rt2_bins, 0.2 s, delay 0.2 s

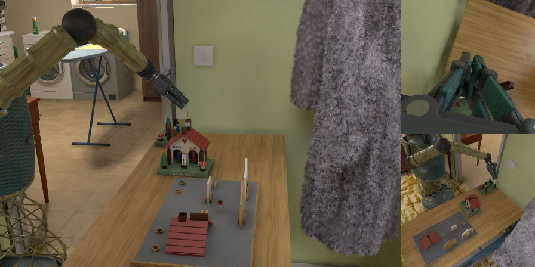R 768 323 956, 73 -10 -68, -14 -99 0, 5. Camera 901 -1570 1469, -3 94 -33, 100 2 -2

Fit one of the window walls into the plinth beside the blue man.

0 128 128 126 128 128 128 255
